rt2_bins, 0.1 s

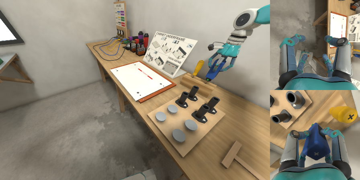R 479 -580 183, 0 0 -100, 38 -92 0, 35, tips 0 -23 122, 27 0 122, 0 26 122, -21 0 122. L 469 280 386, 52 -24 -82, 75 -33 57, 70, tips 0 41 123, 42 0 123, 0 -42 123, -41 0 123. Base. Head -15 42. Camera 157 -22 429, 72 -19 -67, -26 -97 0

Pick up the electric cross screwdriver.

0 128 128 128 128 128 128 213 128 128 128 128 128 128 128 128 128 128 128 128 128 128 128 128 128 128 113 128 128 128 128 128 128 128 128 128 128 128 128 128 128 128 128 128
